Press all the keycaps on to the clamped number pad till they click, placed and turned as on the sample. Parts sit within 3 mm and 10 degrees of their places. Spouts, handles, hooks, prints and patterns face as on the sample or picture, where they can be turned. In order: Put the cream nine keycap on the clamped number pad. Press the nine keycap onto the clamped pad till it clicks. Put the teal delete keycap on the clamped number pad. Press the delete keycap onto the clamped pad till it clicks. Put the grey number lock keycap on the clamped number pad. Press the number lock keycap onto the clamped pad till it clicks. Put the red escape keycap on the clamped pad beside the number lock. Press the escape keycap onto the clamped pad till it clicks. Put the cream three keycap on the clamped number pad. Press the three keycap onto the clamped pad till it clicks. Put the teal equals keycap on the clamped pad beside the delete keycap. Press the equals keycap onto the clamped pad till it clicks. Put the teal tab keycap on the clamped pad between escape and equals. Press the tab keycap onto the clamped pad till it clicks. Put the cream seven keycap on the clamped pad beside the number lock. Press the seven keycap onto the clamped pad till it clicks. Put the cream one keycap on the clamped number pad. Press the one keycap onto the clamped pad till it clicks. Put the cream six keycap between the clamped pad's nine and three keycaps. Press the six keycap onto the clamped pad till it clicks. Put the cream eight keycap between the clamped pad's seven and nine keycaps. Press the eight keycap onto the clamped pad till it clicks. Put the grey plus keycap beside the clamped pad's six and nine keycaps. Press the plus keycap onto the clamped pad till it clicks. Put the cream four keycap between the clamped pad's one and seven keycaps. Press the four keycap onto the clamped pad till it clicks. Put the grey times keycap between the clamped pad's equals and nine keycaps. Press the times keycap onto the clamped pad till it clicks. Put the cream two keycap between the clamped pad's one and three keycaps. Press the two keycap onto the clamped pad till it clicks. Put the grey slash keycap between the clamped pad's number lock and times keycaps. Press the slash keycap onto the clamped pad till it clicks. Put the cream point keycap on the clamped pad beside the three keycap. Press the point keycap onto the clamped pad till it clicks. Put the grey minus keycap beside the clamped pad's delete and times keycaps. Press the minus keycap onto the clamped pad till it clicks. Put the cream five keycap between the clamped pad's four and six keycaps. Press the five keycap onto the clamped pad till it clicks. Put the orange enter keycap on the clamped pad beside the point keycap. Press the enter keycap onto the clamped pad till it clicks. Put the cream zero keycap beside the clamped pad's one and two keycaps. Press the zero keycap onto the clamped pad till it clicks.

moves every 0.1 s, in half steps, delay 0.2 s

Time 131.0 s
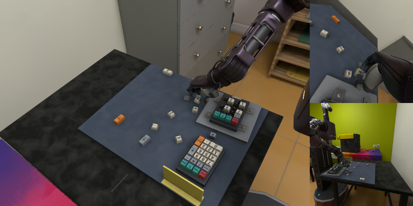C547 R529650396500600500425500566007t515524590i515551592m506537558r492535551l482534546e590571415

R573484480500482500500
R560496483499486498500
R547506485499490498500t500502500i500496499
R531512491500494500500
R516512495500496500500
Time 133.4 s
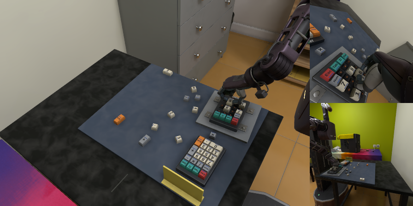C547 R552649390500600500415500553007t515524591i515550592m506537558r492535551l482534546e611563414

Rl500499501
Rm500500501r500499501
R499500498
hold
hold
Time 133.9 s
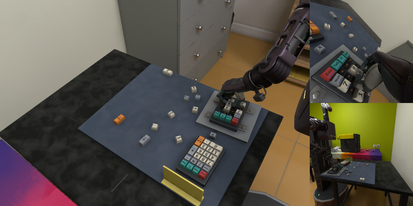C547 R552652390500600500415500553007t515524591i516550592m506537558r492534552l482533547e610565414

Ri500499500
R500502500t500499500i500501500
Rt500496500i500504500
R499500498t500494501i500506500
R499492498t499494500i499509499m500500501r500500501l500500501
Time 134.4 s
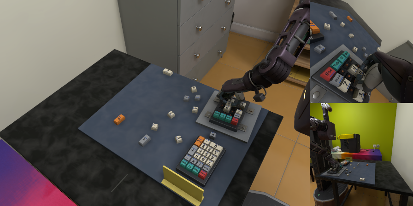C547 R552652390500600500415500553008t515523591i516550592m506537559r492534552l482533547e610565414

R500486497t499499499m500500503r500500502
R503482498498500494500t499501499l500500501
R508484494493500488500i499501500r500500502l500500501e498480507
R518488488490500485500l500500501
R526494484489500483500m499500501l501500501
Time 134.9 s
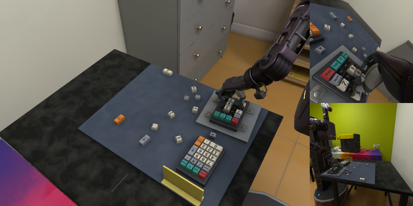C547 R553649390502600499415503553017t515519590i515560591m506537561r492534554l482533548e611564414

R521498488493500488500r500500501l501500501
Rm500500501
hold
hold
R500506497
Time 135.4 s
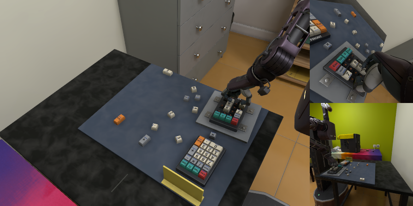C547 R557648387512599493416514553016t514519590i514560591m505537563r492534555l482533550e611561415

R503512495
R502516496
R502520499
R500526500
R502532499
Ri499504505
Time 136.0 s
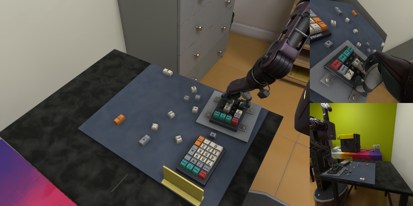C547 R557651387511599493416513552015t514519590i514558590m505537563r492534556l482533550e610562415

R505524493i498506507
Ri498507509
Ri498509509
R505520493i497510510
R506500495i497512511
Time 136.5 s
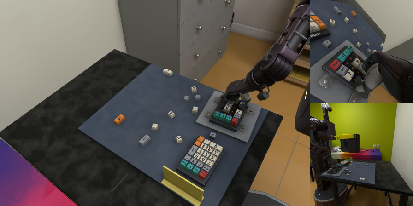C547 R557652387509599494416511553014t514519590i515555586m506537563r492534556l482533550e610563415

R503480495
R496476498504498502500i498510507
R484480500507496509500
R468486498507490509500i501497497
R446490500502482503500i501494495
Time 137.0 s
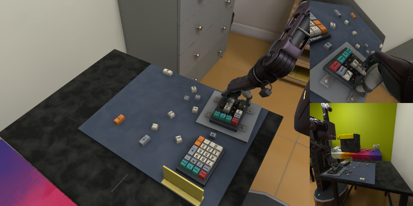C547 R557648387508600495415509552019t514519590i512566597m506537563r492534556l482533550e612562415

R425498509495472491500i501494495e442494518
R411504523492466481500e419486523
R404512543491458476500e405478522
R409516559493454475500e394466518
R429516574495456478500e403464510
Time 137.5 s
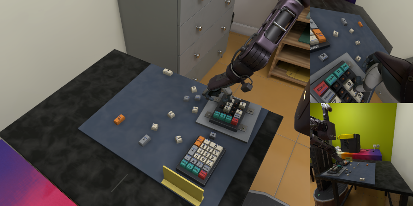C547 R540648390515599496406516531017t514519590i514560591m506537563r492534556l482533550e601561418

R449516581498460481500e426474503
R471518576499468486500e452492497
R484518566501474494500e476506496
R495520552500478516500e520524497
R504524540497484535500e553536496
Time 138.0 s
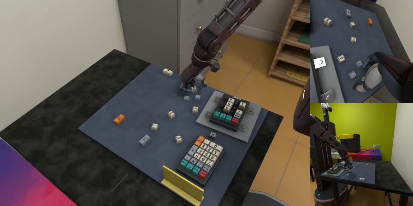C547 R526653410533594501406533497016t514519590i514560591m506537563r492534556l482533550e579555420

R510522528495490542500e563540493
R509518518496494539500e566550486
R507512512498498530500
R507506505501500517500
hold
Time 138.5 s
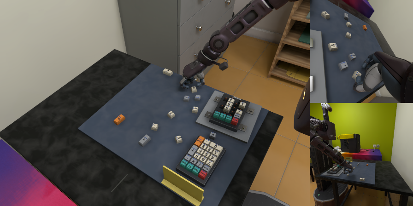C547 R525658419504600500401504485016t514519590i514560591m506537563r492534556l482533550e589564418

hold
hold
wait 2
R502498496
hold
hold
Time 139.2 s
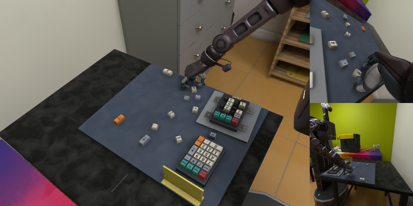C547 R526659419499600500401499485016t514519590i514560591m506537563r492534556l482533550e594568416

hold
R498506497t500508500i501490500
R498514497500498500500t500510500i501489500
Ri500495500
R500504497t500502500
Rt500496499i501497499m500500498r500500499l500500499
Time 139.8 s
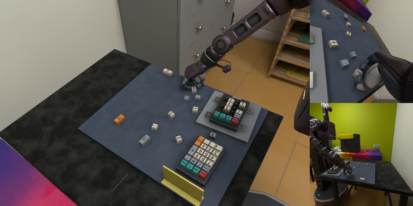C547 R526660419499600500401499485007t514525591i515553592m506537563r492534556l482533550e594569416

Ri501496498m500500497r500500497l500500498
Rt500498499i501495499
Rm500500497l500500498
Rr500501498
Rt500502499l500501499
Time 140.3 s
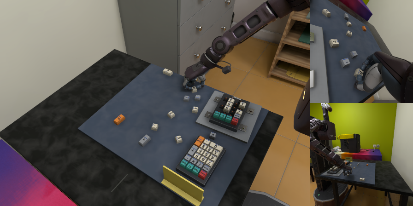C547 R526661419499600500401499485008t514523590i516550591m506537560r492534553l482533548e594570415

Ri500497499m500500499
hold
R500498497
R503492495502494499500
R505482491502484499500
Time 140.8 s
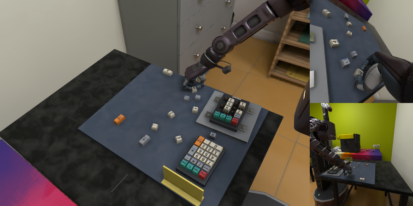C547 R526661419499600500401499485007t514524590i515550592m506537558r492535551l482534547e594570415

R512476483500470500500
R517476474500458500500
R522476467500444500500
R526474459500430500500
R532474454499418498500e497494502
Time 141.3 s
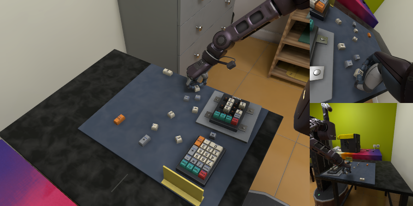C547 R528657416500600501406500465007t514524590i515550592m506537558r492535551l482534547e598569415

R534476453499412498500e487492506
R534476450500410500500e482492507
R536478449500410500500
R537476450499408498500
R536476449499408498500
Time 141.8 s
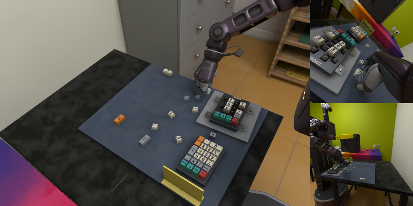C547 R537650404499600500453500412007t514524590i515550592m506537558r492535551l482534547e598567416

R536484449499410498500
R535492451502410499500e463494504
R532496454502416499500e452482507
R530498458502424499500e448476508
R527502463500434500500e448478505
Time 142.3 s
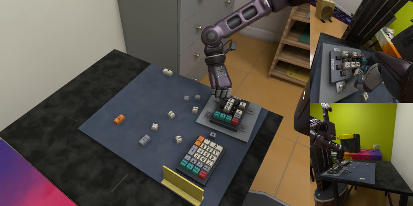C547 R546646392499600499533500405007t514524590i515550592m506537558r492535551l482534547e591567417

R522504470500446500500e451482503
R517504474499456498500e454484500
R512506480500466497500e460488498
R509508485502478499500
R505508491500488500500
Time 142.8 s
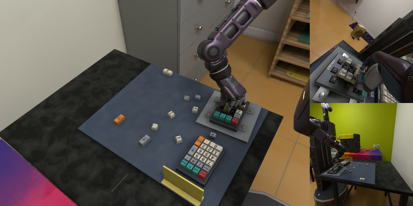C547 R553646383499600499579500438007t514524590i515550592m506537558r492535551l482534547e578561418

R503504495500494500500
hold
hold
hold
hold
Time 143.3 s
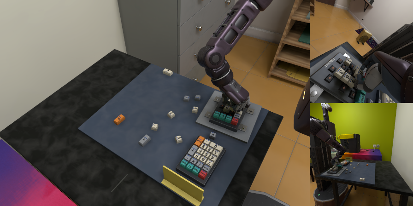C547 R554648381500600500586500448007t514524590i515550592m506537558r492535551l482534547e575561417

hold
R500500500
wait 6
R500508500500504500500
R502516499500508500500t500501500
R502516499
R500512497
R499506498m500500501
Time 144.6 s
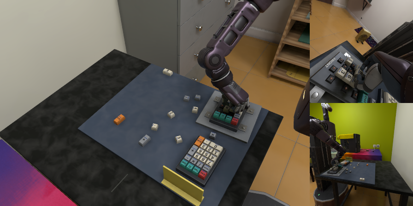C547 R555650381500600500584500445007t514524591i515550592m506537557r492535551l482534547e575562417

hold
Ri500498499r500500501
Rl500499501
hold
R500502497t500500499i500499500r500500499l501500500
Rt500499500i500501500r500500499l500501499
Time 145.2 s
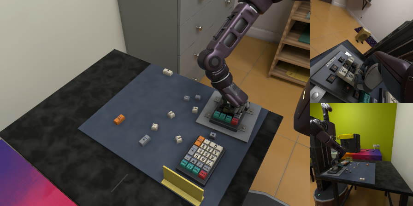C547 R554651381500600500584500445007t514524591i515549592m506537558r492535552l482534547e575563417

Rt500496500i500503500
Rt499494501i499506500
R500494500t499495500i498511500m500500502r500500502l500500501
R500490500i498511500m500500503l500499502
R496486501504500505500t500500499i499505500l500499502
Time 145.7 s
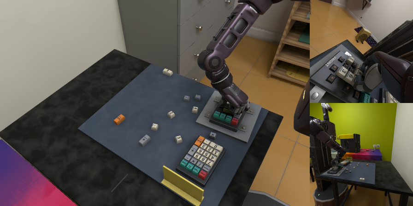C547 R554651381500600500584500445011t514520591i515552591m506537558r492535551l482534546e575564417

R491486502509500511500t500501500m500500502r500500502l500499502
R478490507511500517500i500498500
R469496512511500517500t500501500
R476498509506500511500r500499501l501500501
hold
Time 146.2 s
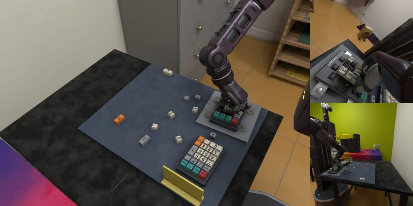C547 R552649383493600504583509445017t514519591i514560592m506537562r492535554l482533549e576561418

R499498498501500502500
hold
hold
R497506500
R496512501
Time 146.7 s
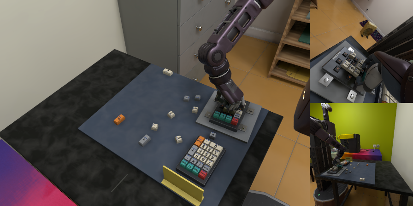C547 R549648384488599507583514446016t514519590i514559592m506537562r492534555l482533550e576561418

R497516500
R499520498
R502526499
R500532500
R498528504i499503504
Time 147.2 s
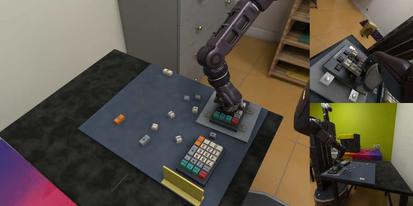C547 R549651384488599507583514446015t514519590i514558590m506537562r492534555l483533550e575562417

Ri498505507
Ri498506508
Ri498507509
R497520505t500494500i497516509e496504498
R497502505t498490500i496523508e500492503
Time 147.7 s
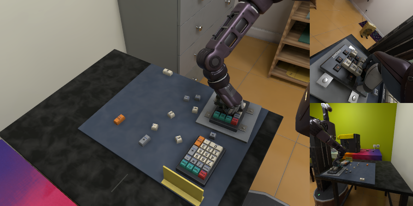C547 R549652383490599506583512446014t514519590i515555586m506537562r492534555l483533550e575563417

R495482504502502503500i496526507
R492476499496506495500t499495500i496524504
R482478494490512487500i498517500
R462484487489524486500i501498498
R443494479490540487500i502489498
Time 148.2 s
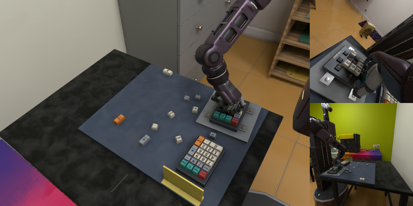C547 R548649384491599506582511444035t512510591i511578594m506537562r492534555l483533550e574561418

R422504473494556492500i502488498
R404510466499568498500
R390514462501578502500e463522479
R384516460501586502500i500499500e461522477
R378516459501588502500e462524474
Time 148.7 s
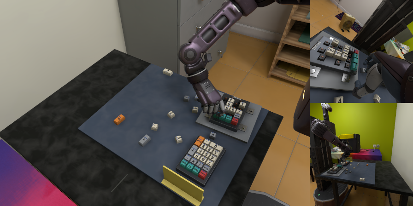C547 R532648379500600500554500416031t512510591i513570591m506537562r492534555l483533550e566565414

R381516459498586501500e463524473
R388514462500582503500
R395516464501578502500
R410516467501566502500
R424516471500556503500
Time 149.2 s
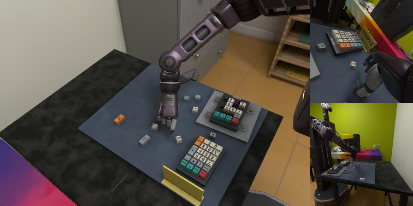C547 R501652369501600500480500402031t512510591i513569591m506537562r492534555l483533550e555571407

R439518477500546503500
R454518483501534502500e466500473
R470516488501524502500
R481510492501514502500
R493506495
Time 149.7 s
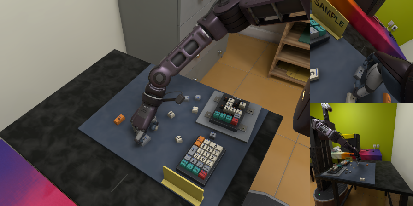C547 R482657362500600499437500422031t512510591i513569591m506537562r492534555l483533550e545574399

hold
hold
R500500497
R499502498t501504500i500494500
R500510497t501507500i500495500
